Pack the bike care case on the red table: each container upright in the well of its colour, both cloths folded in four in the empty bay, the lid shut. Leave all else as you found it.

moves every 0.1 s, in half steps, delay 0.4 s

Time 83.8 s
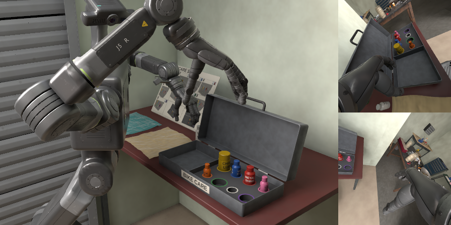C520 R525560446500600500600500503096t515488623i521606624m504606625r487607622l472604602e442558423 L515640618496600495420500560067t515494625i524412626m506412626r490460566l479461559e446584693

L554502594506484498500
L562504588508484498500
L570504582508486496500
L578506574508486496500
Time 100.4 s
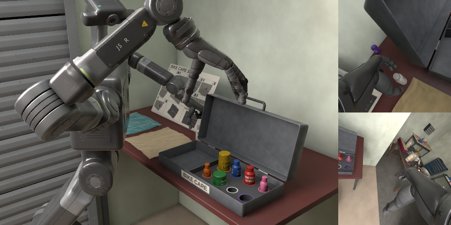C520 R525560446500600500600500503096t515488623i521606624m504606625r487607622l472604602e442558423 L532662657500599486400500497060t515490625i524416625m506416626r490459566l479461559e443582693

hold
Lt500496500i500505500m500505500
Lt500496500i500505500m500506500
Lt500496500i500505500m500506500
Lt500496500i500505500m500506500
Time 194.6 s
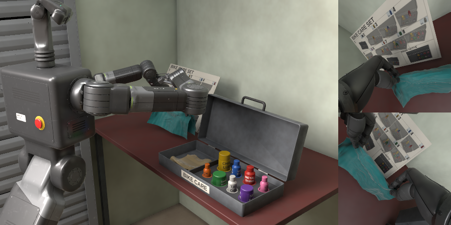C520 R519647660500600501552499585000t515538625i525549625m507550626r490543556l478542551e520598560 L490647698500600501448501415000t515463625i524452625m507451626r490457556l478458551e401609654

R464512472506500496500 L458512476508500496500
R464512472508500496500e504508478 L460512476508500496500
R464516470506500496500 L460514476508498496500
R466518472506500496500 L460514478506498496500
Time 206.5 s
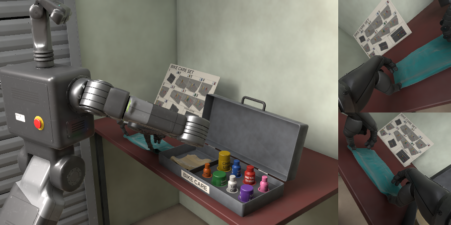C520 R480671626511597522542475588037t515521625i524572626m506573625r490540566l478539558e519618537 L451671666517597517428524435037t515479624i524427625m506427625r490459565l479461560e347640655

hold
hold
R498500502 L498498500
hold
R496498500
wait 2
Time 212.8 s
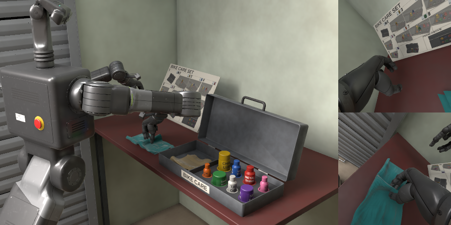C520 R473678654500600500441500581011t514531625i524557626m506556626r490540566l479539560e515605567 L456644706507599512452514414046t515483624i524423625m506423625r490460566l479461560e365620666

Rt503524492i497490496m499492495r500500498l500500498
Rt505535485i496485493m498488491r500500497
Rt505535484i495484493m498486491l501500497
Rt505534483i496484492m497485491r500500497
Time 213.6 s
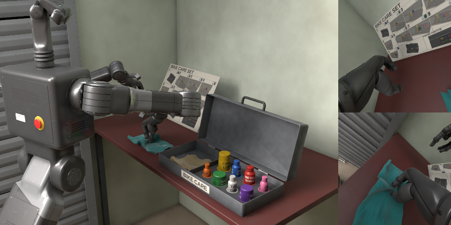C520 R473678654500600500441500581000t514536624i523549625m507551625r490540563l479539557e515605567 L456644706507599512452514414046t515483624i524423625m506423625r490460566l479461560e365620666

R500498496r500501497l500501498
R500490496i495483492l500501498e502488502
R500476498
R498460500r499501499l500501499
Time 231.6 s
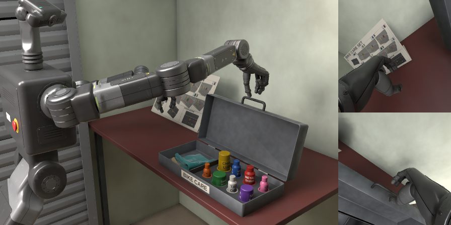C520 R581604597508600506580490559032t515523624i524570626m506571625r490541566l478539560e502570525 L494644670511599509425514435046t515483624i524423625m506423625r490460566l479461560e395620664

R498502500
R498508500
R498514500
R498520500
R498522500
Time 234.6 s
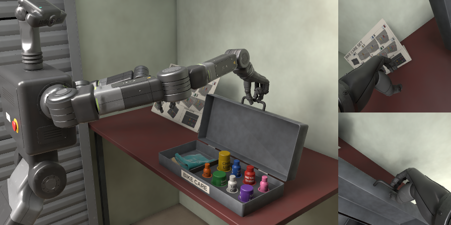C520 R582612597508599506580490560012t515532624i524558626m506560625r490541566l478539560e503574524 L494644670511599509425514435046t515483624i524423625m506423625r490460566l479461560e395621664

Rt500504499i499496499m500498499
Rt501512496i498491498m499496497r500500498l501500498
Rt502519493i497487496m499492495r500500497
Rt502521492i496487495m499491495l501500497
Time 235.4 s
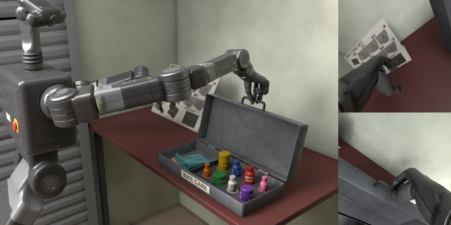C520 R582613598508599506580490559000t515538624i524552626m506553625r490541563l479539558e503574524 L494644670511599509425514435046t515483624i524423625m506423625r490460566l479461560e395621664

hold
Rr500501497l500501498
R496492498
R496490498
Rt502521492r500501499l500501498
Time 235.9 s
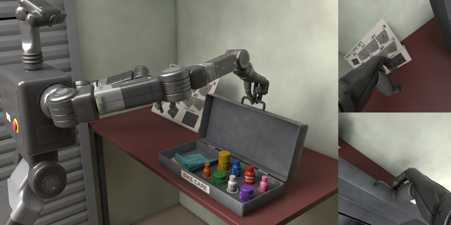C520 R582613598508599506580490559000t515538624i524552626m506552624r490540560l479539555e503574524 L494644670511599509425514435046t515483624i524423625m506423625r490460566l479461560e395621664

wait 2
R492490494502502496500r499501499l500501499
R484488488504502494500e502486464
R474484482506500494500
R466482476506500492500
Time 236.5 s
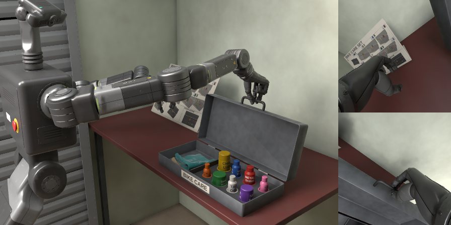C520 R582612597508599506580490559000t515537624i523552626m506552624r490542557l478541552e503574524 L494644670511599509425514435046t515483624i524423625m506423625r490460566l479461560e395621664

R462482472506500490500
R458482470506500490500
R456482470508500490500
R454484468508500490500
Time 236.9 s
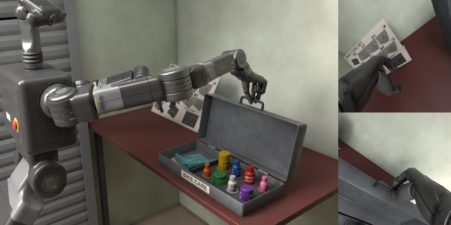C520 R579611596511599508580486559000t515537624i523552626m506552625r490543556l478542551e504571516 L494644671511599509425514435046t515483624i524423625m506423625r490460566l479461560e395620664

R454486468508500490500
R456488468508500492500e488500444
R460490474506500492500m499493497e488498454
R468490478504500494500
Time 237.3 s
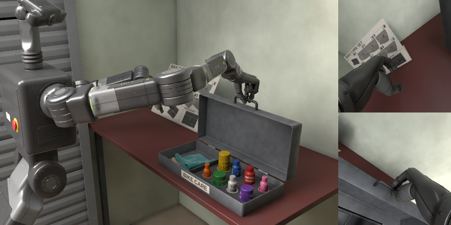C520 R572609590519597513579477557000t515537624i523552626m506552625r490543556l478542551e503570501 L494644670511599509425514435046t515483624i524423625m506423625r490460566l479461560e395620664

R478490486504498496500
R484490490
R490490494500500498500
hold
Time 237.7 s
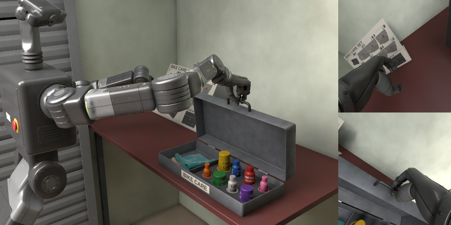C520 R564608584525595518577469556000t515537624i523551626m506552625r490543556l478542551e501570488 L494644670510599509425514435046t515483624i524423625m506423625r490460566l479461560e395621664

hold
R490492494
R482494488502498498500
R470498480504498494500
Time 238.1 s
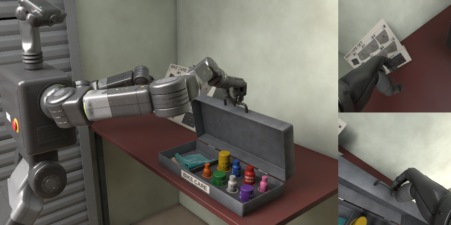C520 R561608582527594520576466556000t515536624i523551626m505552625r490543556l478542551e500571484 L495644670511599509425514435046t515483624i524423625m506423625r490460566l479461560e395620664

R460502472506500490500
R452506466508500490500
R450510464508500490500
R450514466508500488500
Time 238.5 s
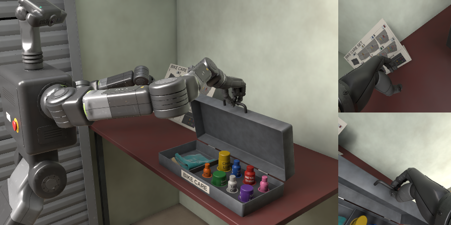C520 R560609581528594520576466556000t515536624i523551626m505552625r490543556l478542551e499572483 L495644670511599509425514435046t515483624i524423625m506423625r490460566l479461560e395620664

R450518466508500488500t501522491m500494497
R450520466508500488500
R450522466508500488500
R452524468508500488500
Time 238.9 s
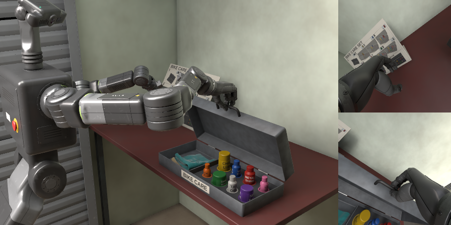C520 R551611575535590526572457554000t515537624i523551626m505552625r490543556l478542551e496577472 L494644670511599509425514435046t515483624i524423625m506423625r490460566l479461560e395620664

R454528468508500488500
R456530470508500488500
R456532470508498488500
R458536472508498488500
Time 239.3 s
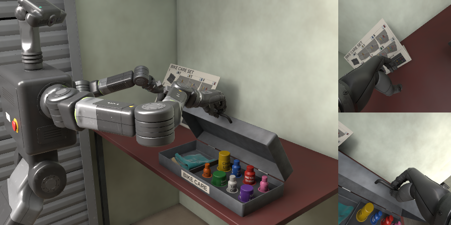C520 R542616568543585532568447550000t515538624i523552626m506551625r490543556l478542551e490583462 L495644670510599509425514435046t515483624i524423625m506423625r490460566l479461560e395620664

R460538472508500488500
R460540472508500488500
R464542476508500488500
R466544476508500488500t500520492m500496498
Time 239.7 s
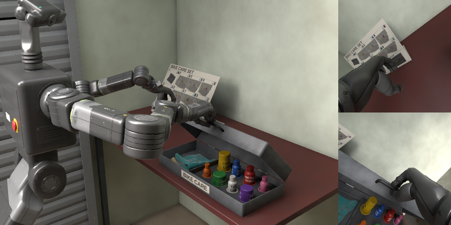C520 R534622562550578537563438546000t515538624i523552626m506551625r490543556l478542551e484587455 L494644670511599509425514435046t515483624i524423625m506423625r490460566l479461560e395620664

R466546478508500488500
R468550480508500488500
R472550480508500488500
R474548482508500488500e520514522
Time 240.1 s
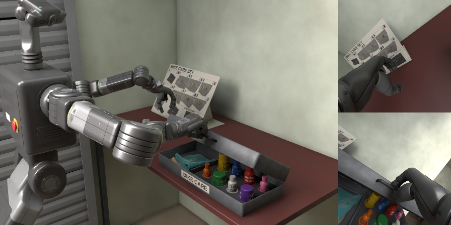C520 R527631557557571542557429542000t515539624i523551626m506551624r490543556l478542551e480590451 L495644670511599509425514435046t515483624i524423625m506423625r490460566l479461560e395620664

R478546486506500488500e524516528
R482542488504500490500e520520526
R482540490504500492500e514524518
R486534492504500492500e510528518
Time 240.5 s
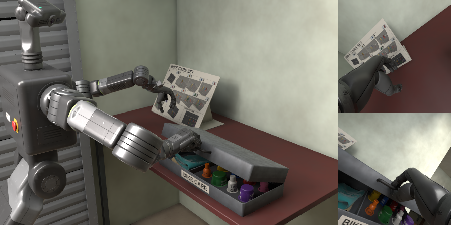C520 R522640553562563546551423537000t514539624i523552626m506551624r490543556l478542551e481593452 L495644670510599509425514435046t515483624i524423625m506423625r490460566l479461560e395620664

R488530492502500494500e506526516
R490522494502500496500
R492516496500500496500
R492510496
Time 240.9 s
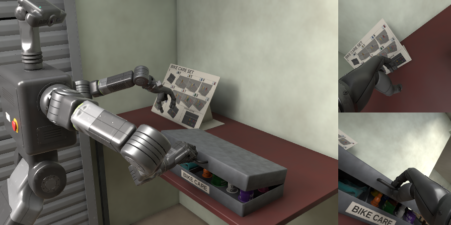C520 R518651550567555550544416532000t514540624i523552626m506550624r490543556l478542551e486597457 L495644670511599509425514435046t515483624i524423625m506423625r490460566l479461560e395620664

R494508496498500498500
hold
hold
hold
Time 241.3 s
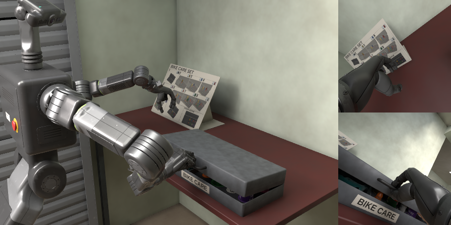C520 R517656550569551552541414530000t514540624i523552626m506550624r490543556l478542551e487601460 L495644670511599509425514435046t515483624i524423625m506423625r490460566l479461560e395620664

R494504498
R494510498498502498500
R494514496500502496500
R492514496500500496500
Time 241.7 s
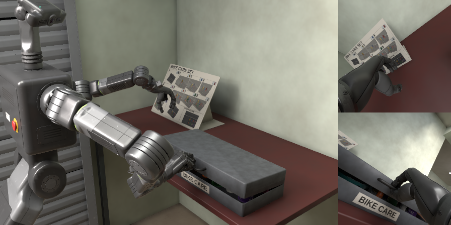C520 R517657550569550552541414530000t514540624i523552626m506550624r490543556l478542551e487602461 L494644670510599509425514435046t515483624i524423625m506423625r490460566l479461560e395620664

R494514496
R494516496498500498500t501517493i497487494
R492516496
R494516496498500498500i497486494m499493496
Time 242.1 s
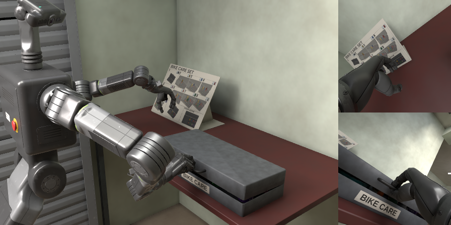C520 R517659549570549552539413528000t514540623i523552626m506550624r490543556l478542551e488603462 L494644670511599509425514435046t515483624i524423625m506423625r490460566l479461560e395620664

R494516498t500514494
R492516498498500500500
hold
R492512498
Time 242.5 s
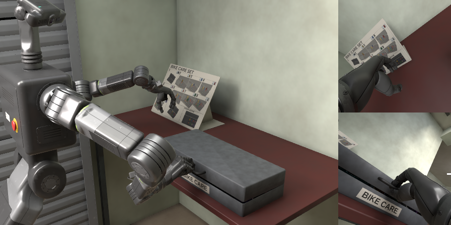C520 R517661549571547553538412528000t514542623i524553626m506551625r490543556l478542551e488605464 L494644670511599509425514435046t515483624i524423625m506423625r490460566l479461560e395620664

hold
hold
hold
R494510498t502522489i493480491m500489493l501499501
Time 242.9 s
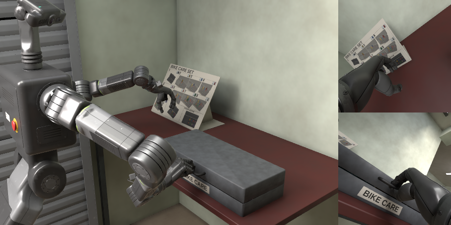C520 R517662549571546553537411527000t515543623i525553626m505550624r490543556l478542551e489606465 L495644670510599509425514435046t515483624i524423625m506423625r490460566l479461560e395620664

R494512498t504530483i492476488m499485490
R492512498t504530483i492476487
R492512496i492475486
R492512496i493475487l500501500
R492512496t503528484
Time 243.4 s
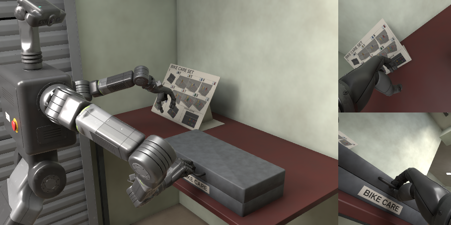C520 R517663549571546553537411527000t515543622i525552626m504549624r490543556l478542551e489607465 L494644670511599509425514435046t515483624i524423625m506423625r490460566l479461560e395620664

hold
R492512498
hold
Rt502527485i492474486
hold
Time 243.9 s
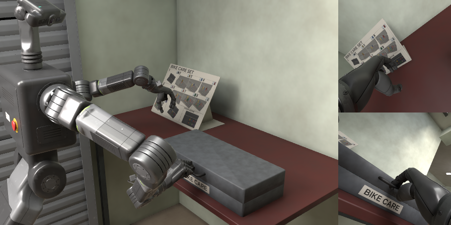C520 R517663549571546553537411527000t516545622i524553626m506549623r490543556l478542551e489607465 L494644670511599509425514435046t515483624i524423625m506423625r490460566l479461560e395620664

R492514498
R492516498496500500500
hold
R492518498
hold
Rt505531481i493478489
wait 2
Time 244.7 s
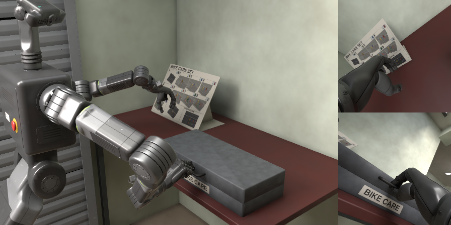C520 R517663549571545553537411526000t516545622i525552626m506548623r490543556l478542551e489608465 L494644670511599509425514435046t515483624i524423625m506423625r490460566l479461560e395620664

R492510498t504526485i493477490m498488492
R492504496t502519490i495480492m499491494
R490498498t501515493i495482493m499493496
R490494498t500512495i496483493m498494497
R492490496t500511495i497484494m498495497
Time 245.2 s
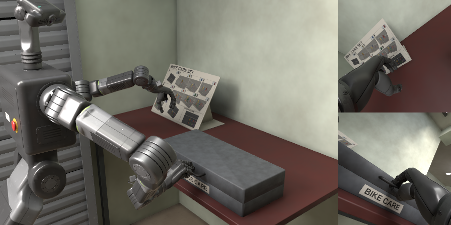C520 R517664549571545553537411526000t516547621i525554626m506549623r490543556l478542551e489608466 L494644670511599509425514435046t515483624i524423625m506423625r490460566l479461560e395620664

R490488498t500511495i495487495m499496497
R490488498i497488496m500497498
R492488498t501511496i498490497m500498499
Ri498491497m500499499
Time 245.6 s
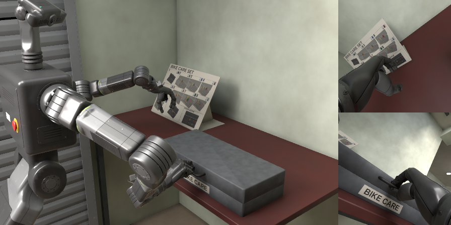C520 R517663549571547553538412528000t516544622i525553626m506549623r490543556l478542551e489607465 L495644670510599509425514435046t515483624i524423625m506423625r490460566l479461560e395620664

hold
Rt501513495i497492497
Rm500499500
R494498500t501510497i498494498
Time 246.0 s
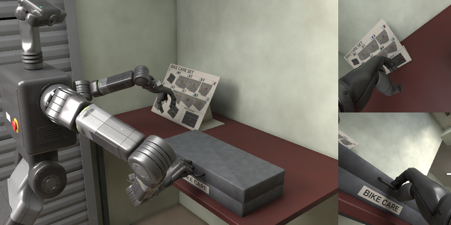C520 R516662549571547553538412528000t515541623i525552626m505549623r490543556l478542551e488606464 L495644670511599509425514435046t515483624i524423625m506423625r490460566l479461560e395620664

Rt501504499i500498500m500500499
Rt501500500i501501501m500501500
Rt500499500m500501500
Rt500499500i500502500m500502500
Rt500499499i500502500m500502499
Rt501495500i500509501m500506500r500499501l500499501
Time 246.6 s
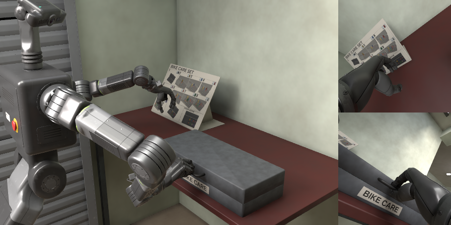C520 R516662549571546553537411528000t515539624i524552626m505549624r490543556l478542551e488606464 L494644670511599509425514435046t515483624i524423625m506423625r490460566l479461560e395620664

Rt501489500i500515499m500514501r501497503l500500503
Ri499514496r500498506l500499504
Rt500495500i499509497m501507501r500499504l501498506
Rt500501500i500502500r500500503l501498504
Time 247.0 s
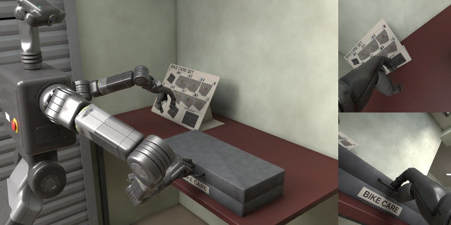C520 R516662549571546553537411528002t514536624i524553627m506552624r490543556l478542551e488606464 L494644670511599509425514435046t515483624i524423625m506423625r490460566l479461560e395620664

Rr500500502l500500502
Rr500500502l500500501
Rr500500502
Ri500499500r500500502l501499502
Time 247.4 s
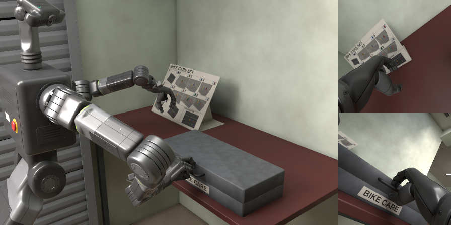C520 R516662548571547553537412528025t515526624i523568624m506565625r490540561l478540557e488606464 L494644670511599509425514435046t515483624i524423625m506423625r490460566l479461560e395620664

Rr500500502l501500501
Rr500500502l501499501
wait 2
R498500502
hold
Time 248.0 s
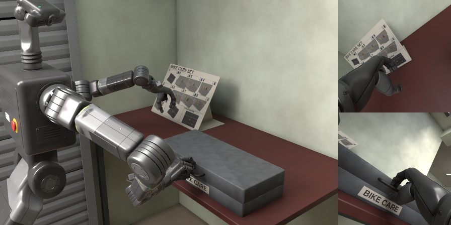C520 R516662549571547553537412528022t515528624i524565626m507565625r490540565l479539559e488606464 L494644670511599509425514435046t515483624i524423625m506423625r490460566l479461560e395620664

R498500502
hold
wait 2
R490488492t500495500i500505500m500505500
R480478484t500489500i500511500m500511500
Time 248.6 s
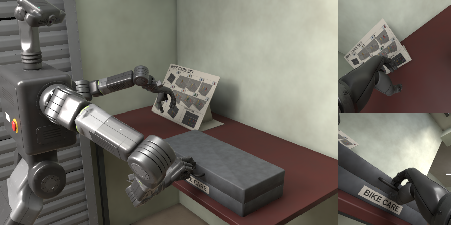C520 R516663549571547553537412528022t515528624i524565626m507565625r490540566l479539560e488607464 L494644670511599509425514435046t515483624i524423625m506423625r490460566l479461560e395620664

R466474474t500485500i500515500m500515500
R456472468t500483500i500517500m500517500
R456474460502500498500t500486500i500514500m500514500
R462476452
R470482446502500496500
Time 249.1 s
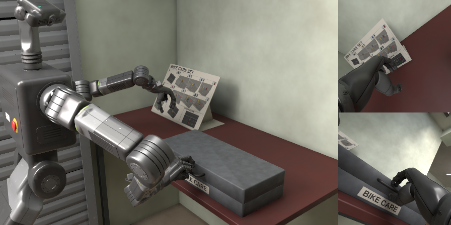C520 R514661547571547552537412528032t515524624i524570626m507570625r490540566l479539560e487605462 L495644670511599509425514435046t515483624i524423625m506423625r490460566l479461560e395620664

R476484444502500496500
R482488448504500496500
R488492454504500496500
R494496466
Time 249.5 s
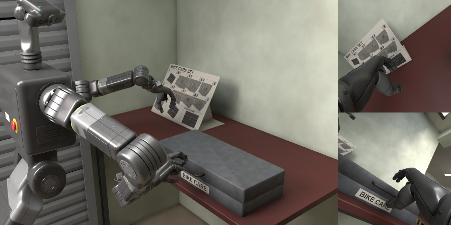C520 R507656540571546553537411528066t515507625i524588626m507588625r490540566l479539560e482601455 L494644670511599509425514435046t515483624i524423625m506423625r490460566l479461560e395620664

R498498478
R498498488500500498500
hold
hold
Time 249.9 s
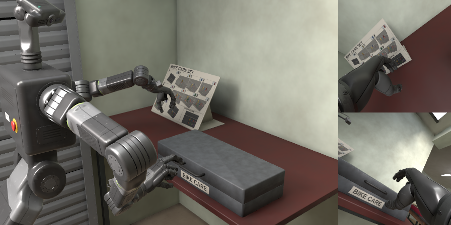C520 R503653528573543554535410526070t515504624i524589626m507589625r490540566l479539560e477596449 L494644670511599509425514435046t515483624i524423625m506423625r490460566l479461560e395620664

hold
hold
hold
hold
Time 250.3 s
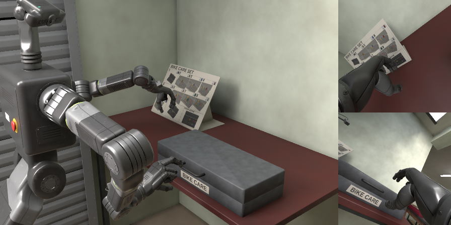C520 R502653524573542554533409525070t515504624i524589626m507589625r490540566l479539560e476594447 L494644670511599509425514435046t515483624i524423625m506423625r490460566l479461560e395620664

hold
hold
hold
hold
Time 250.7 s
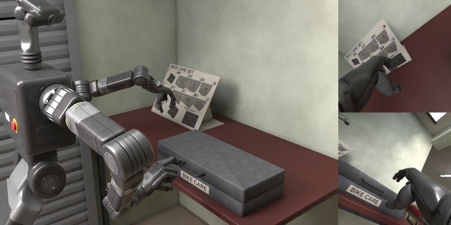C520 R502653524573542554533409525070t515504624i524589626m507589625r490540566l479539560e476594447 L494644670511599509425514435046t515483624i524423625m506423625r490460566l479461560e395620664

hold
hold
